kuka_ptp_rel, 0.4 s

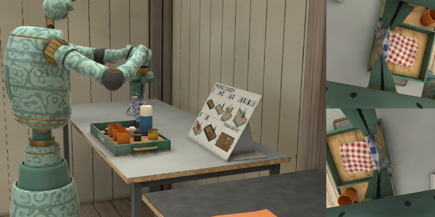R joints 62 51 -48 112 127 -129 7, 446 -252 197, 0 14 -99, 100 2 0, 4. L joints 85 -5 -79 77 108 -94 19, 444 -164 200, 0 -34 -94, -100 -1 1, 2. Torso joints 340. Base. Camera -256 -2326 556, 36 91 -19, 93 -37 0

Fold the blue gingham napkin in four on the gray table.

R: PTP_REL {A1 -0.61, A2 0.44, A3 0.61, A4 -0.12, A5 -0.15, A6 0.29, A7 -0.88}
R: GRIP(1.4)
L: PTP_REL {A1 0.08, A2 -0.80, A3 -0.11, A4 -0.98, A5 -0.02, A6 -0.08, A7 -0.12}
L: GRIP(0.2)
SET_base({forward 0.0, left -8.4, turn_left 0.03})
